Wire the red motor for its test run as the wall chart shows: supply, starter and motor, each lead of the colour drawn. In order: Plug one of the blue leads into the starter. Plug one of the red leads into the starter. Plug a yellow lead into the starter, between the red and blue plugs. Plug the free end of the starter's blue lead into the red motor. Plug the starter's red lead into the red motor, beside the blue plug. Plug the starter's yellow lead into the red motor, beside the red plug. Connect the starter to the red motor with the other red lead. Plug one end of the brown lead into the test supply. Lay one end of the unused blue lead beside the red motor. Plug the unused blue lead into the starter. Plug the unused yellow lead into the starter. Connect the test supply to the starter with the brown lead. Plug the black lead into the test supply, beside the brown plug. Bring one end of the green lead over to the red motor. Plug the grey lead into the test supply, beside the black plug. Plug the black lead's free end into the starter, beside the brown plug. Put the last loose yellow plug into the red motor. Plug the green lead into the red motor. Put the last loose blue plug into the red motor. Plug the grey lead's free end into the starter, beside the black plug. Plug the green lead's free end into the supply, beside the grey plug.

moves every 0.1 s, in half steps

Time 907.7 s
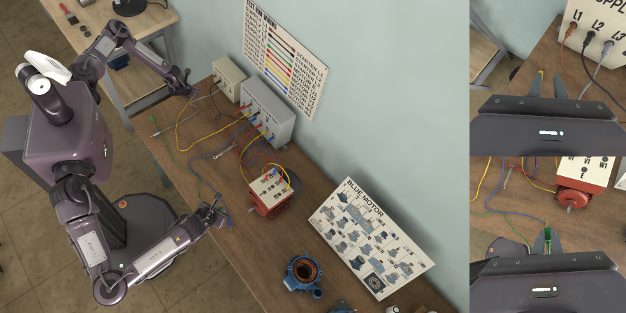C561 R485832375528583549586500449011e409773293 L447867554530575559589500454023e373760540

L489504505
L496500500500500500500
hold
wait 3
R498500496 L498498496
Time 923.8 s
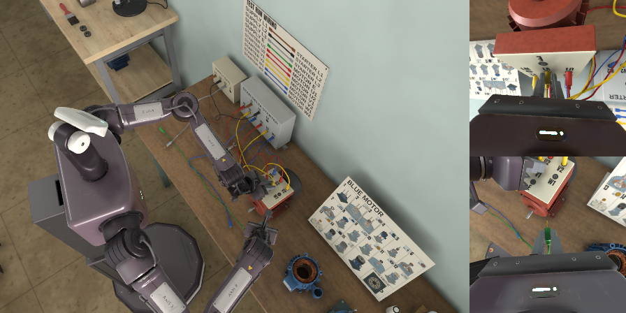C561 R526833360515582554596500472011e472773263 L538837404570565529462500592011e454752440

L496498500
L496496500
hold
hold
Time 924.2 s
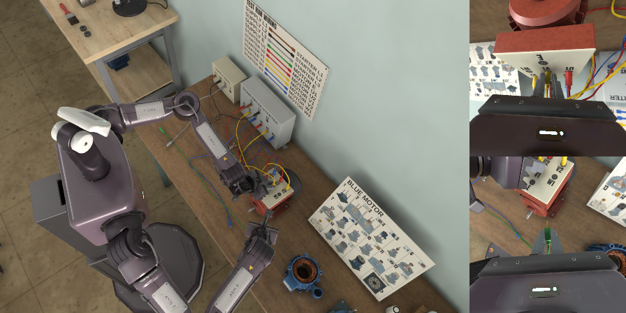C561 R527833360515582554596500472011e472772262 L538837404568567528462500592011e454751441

hold
L495496498500500500512
hold
hold
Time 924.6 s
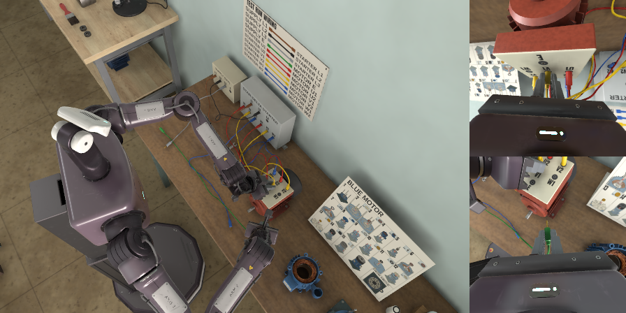C561 R527832360515582554596500472011e472772262 L538837404569567528462500592015e454751440

hold
hold
hold
L497498504
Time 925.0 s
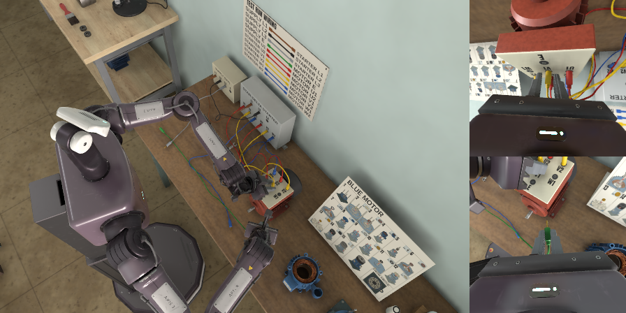C561 R526832360515582554596500472011e472772262 L537836403568567528462500592023e454751440

L492492502
L487484497
L479472494
R496496502499496498500 L471458492
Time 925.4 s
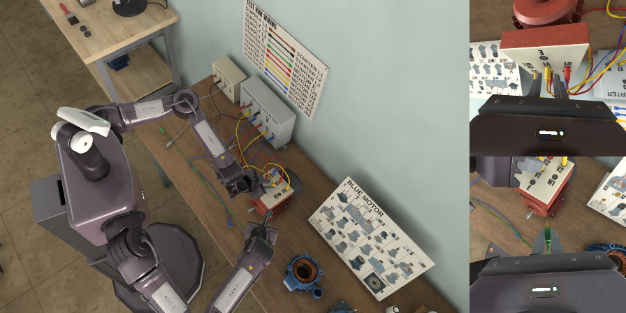C561 R526832360515582554596500473011e472772262 L534832403569567528462500593023e454750442

R495494503499488494500 L462448492
R494492505499480489500 L457442494
R492488511497468481500 L454438498e495468512
R491486513497458475500 L453438503498498501500e490464516
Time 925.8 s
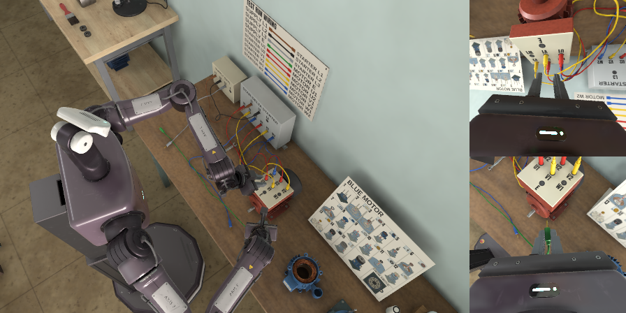C561 R525831362513582556599489492011e473772262 L525819401569567528462500593023e452744445

R489482514497450470500 L453446509494498501500e487452520
R487480515498444468500 L453460514488496503500e485444519
R487480515498442468500 L452478519483492506500e478452528
R487482515498442465500 L453492523478490509500e473478545
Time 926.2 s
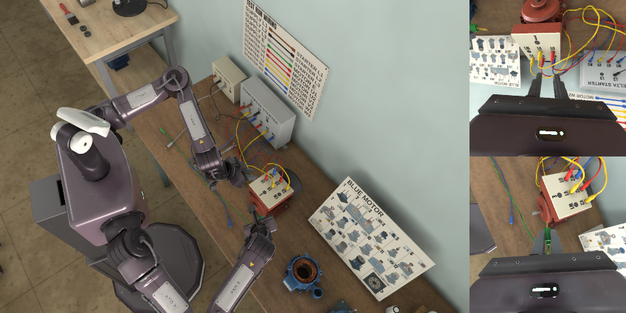C561 R524827365508580559588466534011e474771263 L515812405566572523458509590023e448733451

R488482517500444464500 L457504526471488510500e468502558
R488480517500444464500 L457510526470486511500
R487480515500444464500 L455512526470486512500
R487480515502444463500 L455512526470486512500
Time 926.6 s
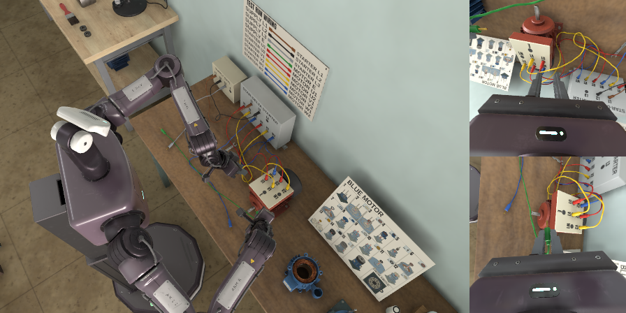C561 R521823368504578562553446565011e476769264 L506814410557581512448525582023e440734465

R488480517504444462500 L457510526470484512500
R490482516504444462500 L458510523473486513500
R494482519506444462500 L463510520477488511500
R495480522506446462500 L469508518480488510500
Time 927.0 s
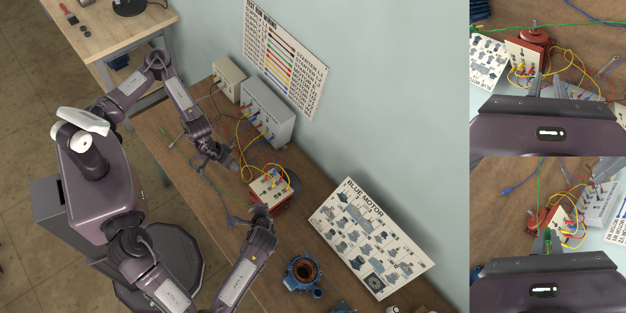C561 R520819372499575566504434575011e477769266 L498817415549587501437534569023e430738476

R501480524507446461500 L472506516483490511500
R503482525507446459500 L476504514485492510500
R504484527508448458500 L478504513487492506500
R504482527509448460500 L477506511487492506500
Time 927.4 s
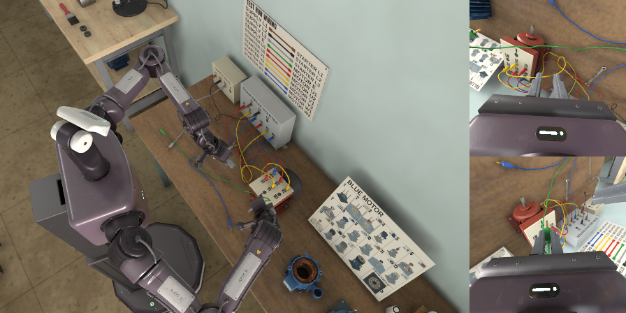C561 R521816378494573568454437563011e481768269 L493818418543590494430538561023e423740482

R502482528509448460500 L477506511488492508500
R504482527510448457500 L478504513488492508500
R504482527512450456500 L478502513488492508500
R504480527512450456500 L478502511488492508500
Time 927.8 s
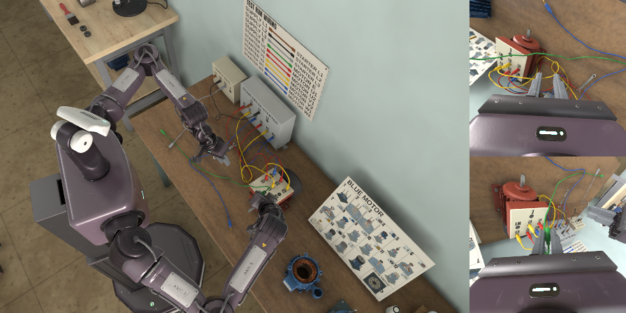C561 R523812384489570571417455532011e485768274 L488819421538592489424538553023e417742485

R505482529512450456500 L478504511488492508500
R504484531515452457500 L478504511488494508500
R507488541514456460500 L480504510490494507500
R507492550512462465500 L484502508492494506500
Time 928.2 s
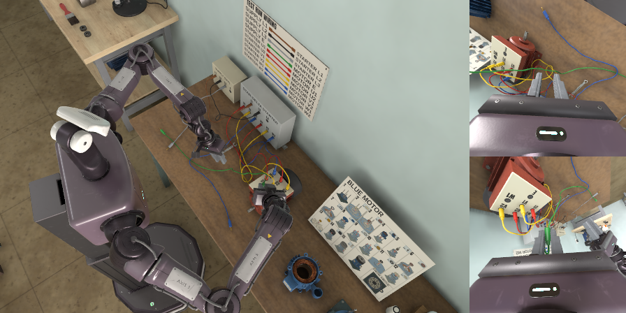C561 R525809392485567573402483495011e489766280 L484820423533593483419538545023e412744488

R509504554510470471500 L489502505495496504500
R509518551508478476500 L493500504496498502500
R511534530506486486500
R508544507503492492500
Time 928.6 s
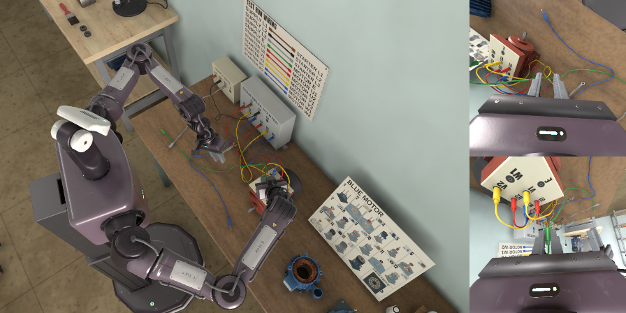C561 R528815401483565574402498480011e493767289 L484820424532593481418537543023e410744489

R505550488
R506546479501498497500
R503536479 L497500499
R502522486
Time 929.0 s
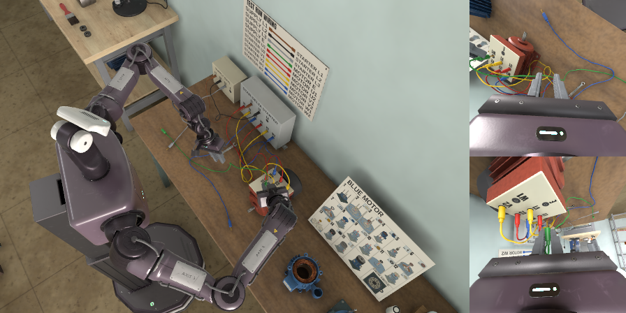C561 R529824398483565574402500478011e492770289 L483820424532593481418537543023e410744489

hold
R497500499 L498498501
hold
hold
